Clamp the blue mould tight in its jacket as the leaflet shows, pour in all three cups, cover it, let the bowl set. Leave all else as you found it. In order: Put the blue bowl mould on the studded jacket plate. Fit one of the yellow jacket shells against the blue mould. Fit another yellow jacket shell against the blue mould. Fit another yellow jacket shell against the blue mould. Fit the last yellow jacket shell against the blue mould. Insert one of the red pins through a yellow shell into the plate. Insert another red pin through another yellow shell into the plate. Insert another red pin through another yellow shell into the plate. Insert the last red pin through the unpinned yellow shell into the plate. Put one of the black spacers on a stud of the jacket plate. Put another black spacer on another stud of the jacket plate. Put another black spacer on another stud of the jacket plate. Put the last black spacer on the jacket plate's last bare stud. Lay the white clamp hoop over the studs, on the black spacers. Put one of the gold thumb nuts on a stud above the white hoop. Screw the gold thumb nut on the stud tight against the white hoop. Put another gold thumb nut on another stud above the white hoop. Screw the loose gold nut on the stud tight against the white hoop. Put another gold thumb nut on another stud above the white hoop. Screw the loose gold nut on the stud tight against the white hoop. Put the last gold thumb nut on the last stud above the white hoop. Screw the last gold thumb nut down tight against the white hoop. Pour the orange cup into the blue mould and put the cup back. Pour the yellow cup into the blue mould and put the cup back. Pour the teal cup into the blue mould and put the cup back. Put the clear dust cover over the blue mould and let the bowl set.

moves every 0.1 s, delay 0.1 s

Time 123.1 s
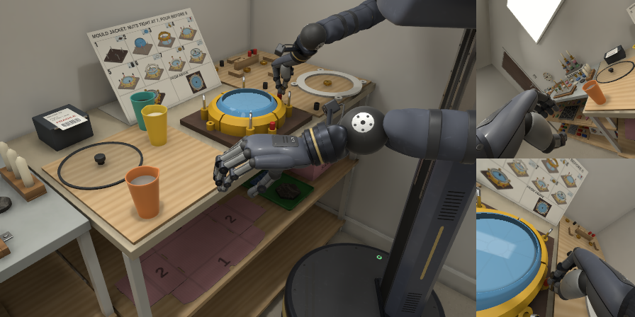C535 R531631537498600500445499584000t511537625i521540622m506547624r490541561l479540555e613569561 L497603379450586501586550498044t515482624i521424625m504423625r488423621l473422609e616560349

hold
hold
R502515499
R502516499
R502517499
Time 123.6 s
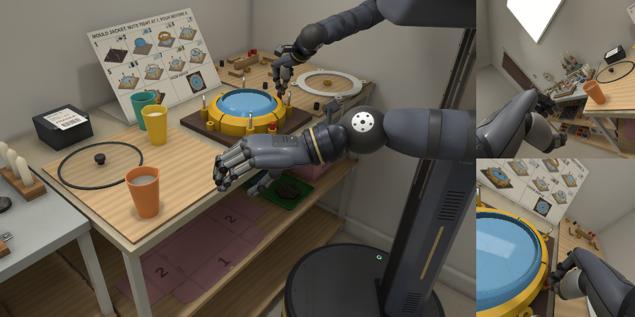C535 R531631538498600500445499584000t511537625i521540622m506548624r490541560l479540555e613569561 L497603379450586501586550498044t515482624i521424625m504423625r488423621l473422609e616560349

hold
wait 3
R503517499
R503519499
R502520499
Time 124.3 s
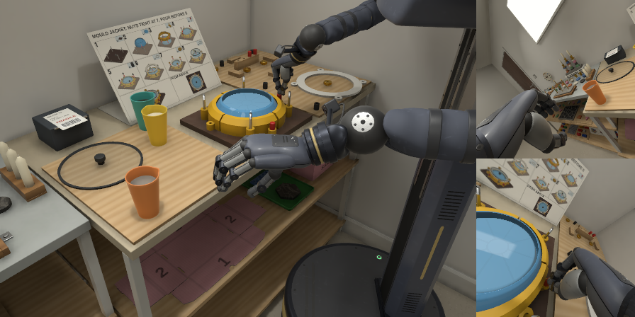C535 R531631538498600500445499584000t511537625i521540622m506547624r490541560l479540555e613569560 L497603378450586501586550498044t515482624i521424625m504423625r488423621l473422609e616560349

Rm500498499
hold
hold
R502519498
R502520498
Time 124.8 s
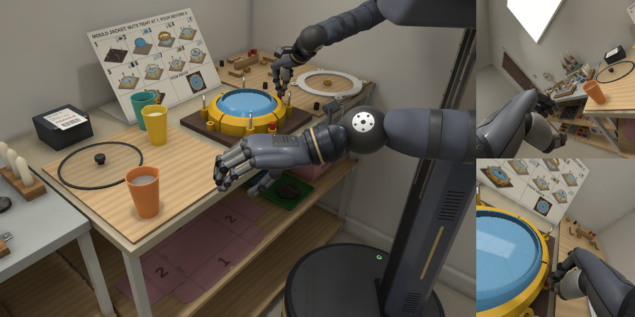C535 R531632538498600500445499584000t511537625i521540622m506547624r490541560l479540555e613570560 L497603378450586501586550498044t515482624i521424625m504423625r488423621l473422609e616560349

R502520497
hold
hold
R502512498t504509498i502507503m500501500
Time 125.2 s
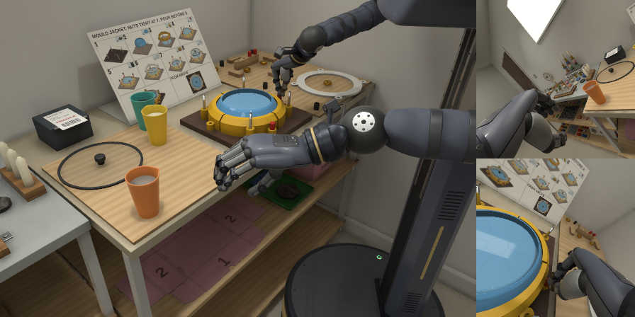C535 R531632538498600500445499584000t511537625i521540622m506547624r490541560l479540555e612570560 L497603378450586501586550498044t515482624i521424625m504423625r488423621l473422609e616560349

R502504498t504502499i504514505m501508501r500500502l500500502
R501492499t503492500i504521504m501516501r499501503l500500503e499497504
R500481501t503489500i503521503m500518501r499500504l500500503e498495507
R500478501i501518500r500500502e498495506
